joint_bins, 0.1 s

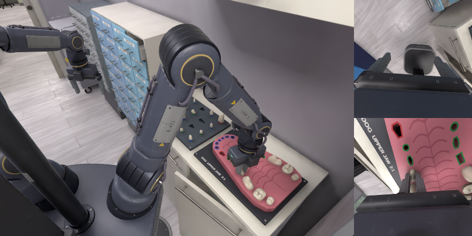R joints 26 5 -42 118 -6 40 -89, 181 -508 828, 0 0 -100, 44 -90 0, 13. L joints -22 24 -5 93 -18 70 25, 456 135 954, 0 0 -100, 0 -100 0, 110. Torso joints 427. Base. Camera -257 -352 1454, 74 11 -66, 11 -99 -4

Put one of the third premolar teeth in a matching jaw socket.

127 126 128 128 126 129 130 65 128 128 128 128 128 128 128 255 128 128 128 128
